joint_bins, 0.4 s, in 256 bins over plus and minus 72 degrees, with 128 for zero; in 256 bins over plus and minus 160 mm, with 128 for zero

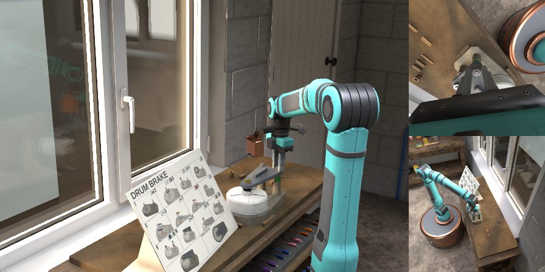R joints 45 -7 117 0 70 -106, 418 -357 871, 0 0 -100, -88 48 0, 24. Base. Camera -388 1252 1564, 55 -78 -31, -82 -58 1

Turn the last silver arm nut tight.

128 128 128 128 128 98 0 128 128 128
